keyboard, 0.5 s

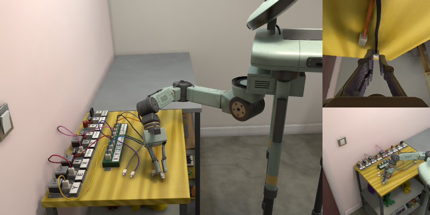R -34 712 1010, 18 71 -68, 97 0 26, 12. Base. Camera 754, -2 42 91, 100 5 0

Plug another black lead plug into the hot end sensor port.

> a43 r76 w60 i12 e2 j3 x12
